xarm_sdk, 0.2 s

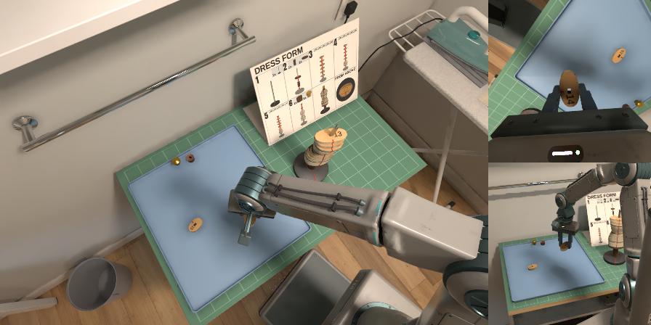R 519 7 172, 1 1 -100, 82 57 2, 35. Camera 432 135 893, 26 -29 -92, -74 -68 1
arm.set_servo_cartesian([519.2, 6.7, 171.5, 179.1, 0.0, 124.6])
arm.set_gripper_position(269)

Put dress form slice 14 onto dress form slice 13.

arm.set_servo_cartesian([502.6, -42.4, 203.7, 179.4, -0.4, 112.6])
arm.set_gripper_position(3)
